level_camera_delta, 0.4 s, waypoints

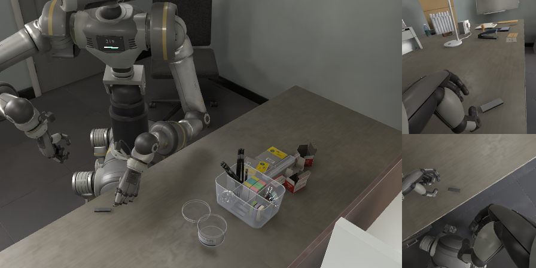R -395 777 974, 56 54 63, -10 80 -60, 10, tips 14 24 90, 14 55 92, 6 37 62, -8 34 55, -18 33 50. L -248 899 874, -50 86 -2, -3 0 100, 14, tips 14 -21 91, 14 -58 92, 5 -36 62, -9 -34 55, -18 -33 50. Camera 1696, 1 59 81, 100 -2 0

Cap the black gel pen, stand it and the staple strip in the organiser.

R500500500500500500501t500500501i501501500m500500499r500500499l500500500 L469544501500500500500t500500500i500500500m500500500r500500500l500500500
